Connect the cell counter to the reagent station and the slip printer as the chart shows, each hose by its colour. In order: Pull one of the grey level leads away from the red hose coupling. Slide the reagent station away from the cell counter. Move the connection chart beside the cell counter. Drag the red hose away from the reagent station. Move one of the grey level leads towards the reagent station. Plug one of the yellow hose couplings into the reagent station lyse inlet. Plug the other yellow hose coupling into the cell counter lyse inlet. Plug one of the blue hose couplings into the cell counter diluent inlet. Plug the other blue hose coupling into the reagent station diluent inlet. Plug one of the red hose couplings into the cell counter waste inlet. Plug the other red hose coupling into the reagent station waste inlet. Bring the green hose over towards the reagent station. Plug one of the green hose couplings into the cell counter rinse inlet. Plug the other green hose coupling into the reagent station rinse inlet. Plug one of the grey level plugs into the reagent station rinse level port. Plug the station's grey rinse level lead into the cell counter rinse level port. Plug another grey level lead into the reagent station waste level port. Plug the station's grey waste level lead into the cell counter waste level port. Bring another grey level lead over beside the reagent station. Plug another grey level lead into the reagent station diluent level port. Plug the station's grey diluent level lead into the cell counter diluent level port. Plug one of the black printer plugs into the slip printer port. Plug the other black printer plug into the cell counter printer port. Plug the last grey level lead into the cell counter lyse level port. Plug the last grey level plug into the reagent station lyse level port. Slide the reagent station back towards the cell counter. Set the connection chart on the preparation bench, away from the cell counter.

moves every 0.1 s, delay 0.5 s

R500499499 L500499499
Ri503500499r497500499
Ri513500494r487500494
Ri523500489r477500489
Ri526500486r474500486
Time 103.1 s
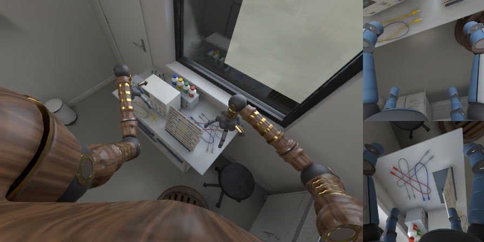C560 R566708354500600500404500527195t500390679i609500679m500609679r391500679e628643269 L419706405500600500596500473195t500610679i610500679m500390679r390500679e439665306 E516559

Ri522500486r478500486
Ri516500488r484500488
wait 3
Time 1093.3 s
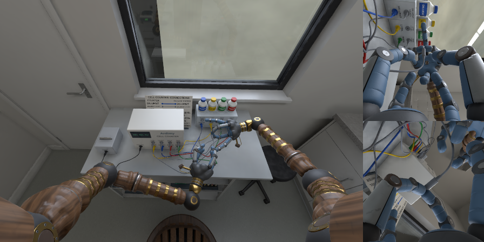C551 R546690379403522488478402497000t500492663i614500678m500507663r385500677e629641290 L538691352536496593428435525056t500538679i538500679m500462679r462500679e417657302 E500550

L513501508501498493500t500505500r495500500
L512501509501498494500
L510499515
L508497521
L507496523
L506497521
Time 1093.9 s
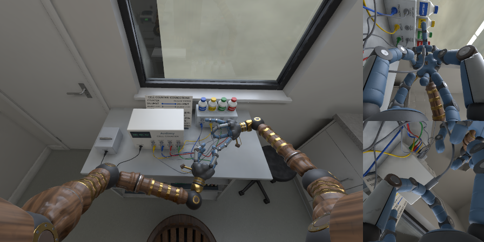C551 R547690379403522488478402497000t500492663i615500677m500507663r385500677e629641290 L541691354534493594424439523065t500543679i542500679m500458679r458500679e422659300 E500550

L503497516
L501497512
L499497508
L499498505
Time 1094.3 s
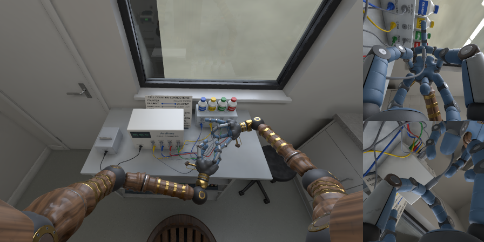C551 R546690380403522488478402497000t500492663i615500677m500507663r385500677e629641290 L545691362532491594421442521068t500544679i544500679m500456679r456500679e426660301 E500550

hold
L499499500
hold
hold
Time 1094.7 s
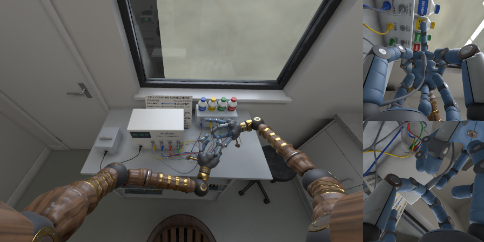C551 R546690379403522488478402497000t500492663i615500677m500507663r385500677e629641289 L547690369532491594421442521068t500544679i544500679m500456679r456500679e427659303 E500550

Lt500495500i495500500m500506500r505500500
hold
Lt500495500i495500500m500506500r505500500
Lt500495500i494500500m500506500r505500500
Lt500495500i495500500m500506500r505500500
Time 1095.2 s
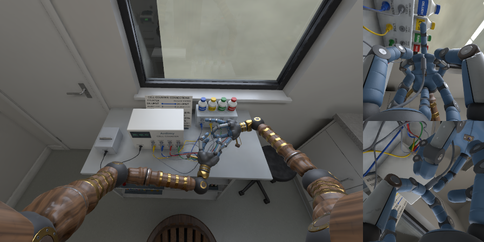C551 R546690379403522488478402497000t500492663i615500677m500507663r385500677e629641289 L547690370532491594421442521068t500544679i544500679m500456679r456500679e427658303 E500550

Lt500495500i495500500m500506500r505500500
Lt500495500i494500500m500506500r505500500
Lt500495500i494500500m500506500r505500500
Lt500495500i494500500m500506500r505500500
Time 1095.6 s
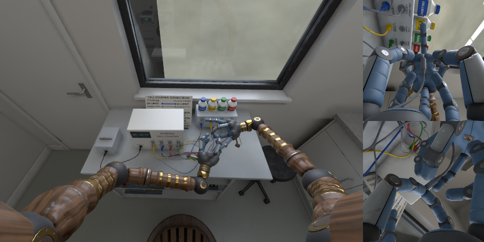C551 R546690379403522488478402497000t500492663i615500677m500507663r385500677e629641289 L547690370532491594421442521055t500538679i538500679m500463679r462500679e427658303 E500550

Lt500495500i494500500m500506500r505500500
Lt500495500i494500500m500507500r505500500
Lt500495500i494500500m500507499r505500500
Lt500495500i494500500m500507499r506500500
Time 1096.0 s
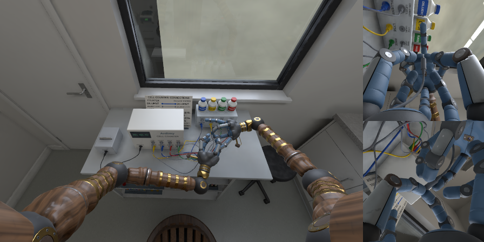C551 R546690379403522488478402497000t500492663i615500677m500507663r385500677e629641289 L547690370532491594421442521042t500531679i532500679m500470679r468500679e427658303 E500550

Lt500495500i494500500m500507500r506500500
Lt500495500i494500500m500505500r506500500
Lt500495500i493500500m500506500r506500500
Lt500495499i493500499m500506499r506500499
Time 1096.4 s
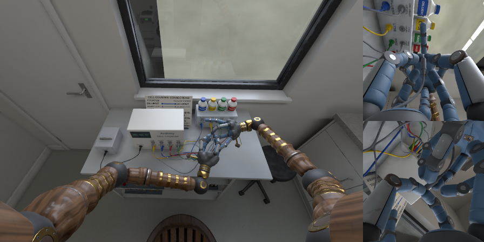C551 R546690379403522488478402497000t500492663i615500677m500507663r385500677e629641289 L547690370532491594421442521029t500525679i525500679m500477680r473500679e427658303 E500550

Lt500495500i493500499m500506500r506500500
Lt500495500i493500499m500501499r506500499
Lt500501500i499500499r505500500
Lt500498498i495500497m500506497r503500498
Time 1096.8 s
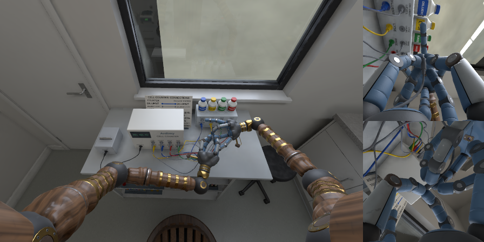C551 R546690379403522488478402497000t500492663i615500677m500507663r385500677e629641289 L547690370532491594421442521016t500519679i518500680m500484679r480500679e427658303 E500550

Lt500494497i490500494m500512495r508500495
Lt500490495i484500491m499517492r513500491
Lt500492496i487500493m500513493r511500494
hold
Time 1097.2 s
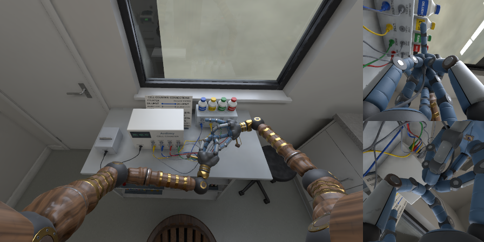C551 R546690379403522488478402498000t500492663i615500677m500507663r385500677e629641289 L547690370532491594421442521011t500516679i515500680m500485679r485500680e427658303 E500550

hold
Rt500504496m500493494
Rt500499500m500499500
Rm500501500
Rt500498500m500502500
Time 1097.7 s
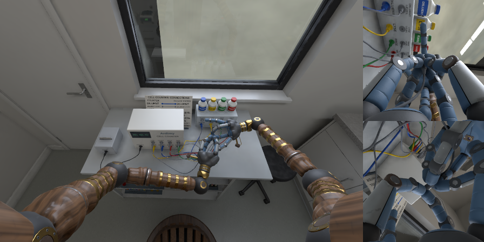C551 R546690379403522488478402498000t500492663i615500677m500507663r385500677e629641289 L547690370532491594421442521007t500515679i514500679m500488679r485500679e427658303 E500550

R498499499t500498500m500503500
Rt500497500i502500499m500504500r498500499
Rt500493500i514500493m500509500r486500493
R499499499t500494500i517500491m500509500r479500489 Lr509499495
Ri521500488m500505500r480500488
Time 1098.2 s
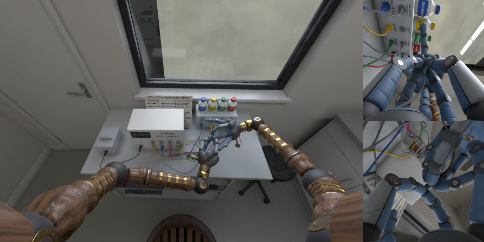C551 R547690379403522488478402498000t500491663i615500677m500507663r385500677e629641289 L547690370532491594421442521007t500515679i514500679m500488679r486500679e427658303 E500550

Ri518500488r484500489
R499499500i513500490r489500491
R499499501i508500493r491500493
R499498503
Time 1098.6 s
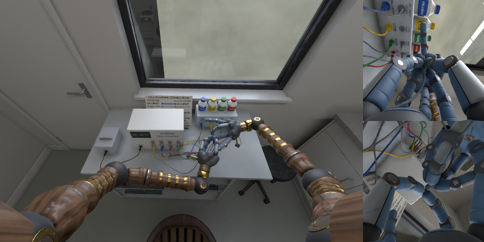C551 R546690379403522488478402498007t500486663i622500674m500513663r378500674e629641290 L547690370532491594421442521007t500515679i514500679m500488679r486501679e427658303 E500550

R500498506
R506497507 Li488501494
R515496504
R523491503502500498500e509488505 L500494501500499503500
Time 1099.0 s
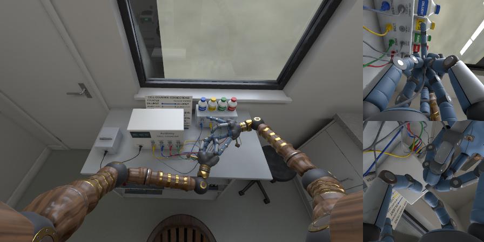C551 R546690380403522488478402498013t500484663i642500661m500517663r358500661e628641290 L547690370532491594421442521007t500515679i514500679m500488679r486501679e427658303 E500550

R527484505506499493500e517480504 L501485504500498509500
R524478507509498489500e520475504 L502480508500498514500m500513493r508498496
R516475507510497488500e519474505 L502481510500497516500
R509474508510496487500e517473508 L502485513500497517500t500491495i486501492m500515492r510498495
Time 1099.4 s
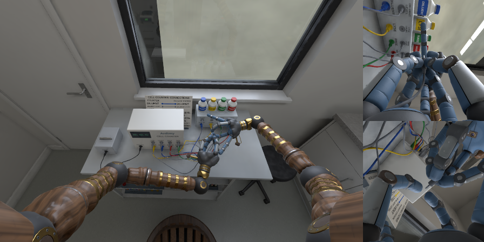C551 R549689383403522488478402498013t500484663i645500658m500517663r354500658e628640293 L547690370532491594421442521007t500515679i514500679m500488679r486501679e427658303 E500550

R505475511510496487500e513473512 L503491514499498517500t500490494i485502491m500517490r512499494
R502478514509496487500e509473516 L504495516499498517500t500489494i484502490r512499493
R500482516509496487500e505473520 L504498515499498518500
R498485517509495487500e501473522 L504501515499498518500i484501491
